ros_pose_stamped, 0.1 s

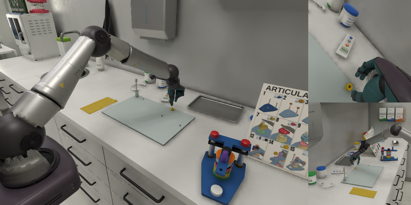R 760 7 67, 2 0 -100, 96 29 2, 32, tips 15 23 124, 24 71 126, 7 71 125, -10 40 66, -21 39 60. Base. Camera -4 -484 549, 68 56 -48, 63 -77 -1
pose: {position: {x: 0.7597, y: 0.0073, z: 0.0670}, orientation: {x: 0.598, y: 0.802, z: 0.006, w: 0.006}}
gripper: {position: 0.0324}
thumb: {thumb_x: 0.0148, thumb_y: 0.0232, thumb_z: 0.1245}
index: {index_x: 0.0239, index_y: 0.0705, index_z: 0.1258}
middle: {middle_x: 0.0068, middle_y: 0.0707, middle_z: 0.1251}
ring: {ring_x: -0.0096, ring_y: 0.0403, ring_z: 0.0661}
little: {little_x: -0.0211, little_y: 0.0393, little_z: 0.0596}
base: {forward: 0.0000, left: 0.0000, turn_left: 0.000}

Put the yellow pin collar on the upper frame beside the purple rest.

pose: {position: {x: 0.7592, y: 0.0074, z: 0.0592}, orientation: {x: 0.598, y: 0.802, z: 0.006, w: 0.006}}
gripper: {position: 0.0323}
thumb: {thumb_x: 0.0149, thumb_y: 0.0230, thumb_z: 0.1245}
ring: {ring_x: -0.0097, ring_y: 0.0404, ring_z: 0.0657}
little: {little_x: -0.0209, little_y: 0.0394, little_z: 0.0597}
